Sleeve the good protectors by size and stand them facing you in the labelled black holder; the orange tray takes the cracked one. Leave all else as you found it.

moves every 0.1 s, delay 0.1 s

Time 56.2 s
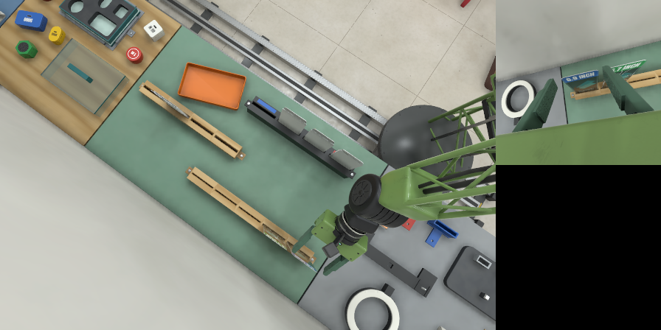C583 R539684213457568441419500558082e614537271

R496508494
R494511492
R494512491
R495509492
R496506495
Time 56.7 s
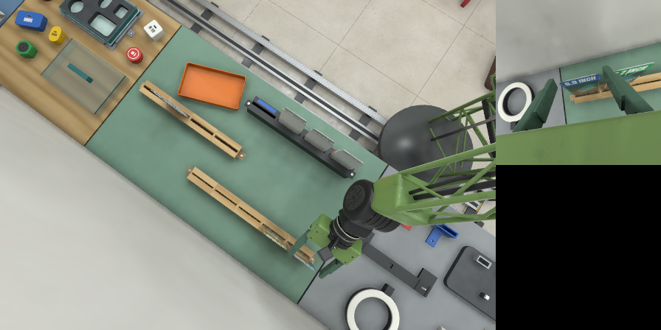C583 R537688210457568441419500558082e611541268

hold
R500502499
R500501499500500500489
R500500500
hold
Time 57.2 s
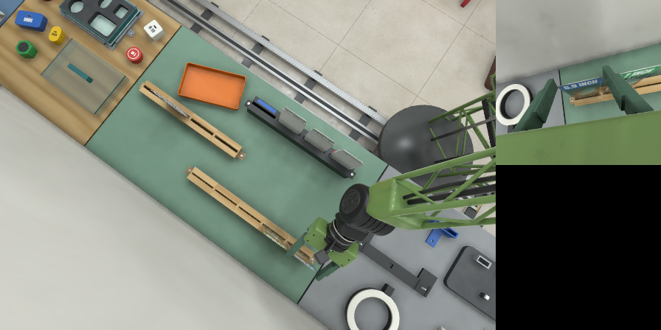C583 R536690208457568441419500558081e610543267

hold
hold
hold
R500491499
R499481498
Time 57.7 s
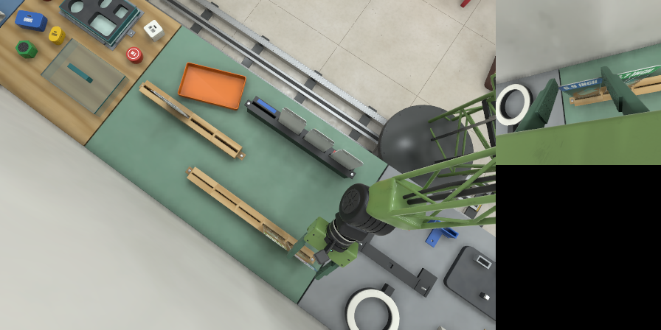C583 R536689208457568440419500558077e610543267

R499464498
R497451497
R495441498
R492440501
R487441507
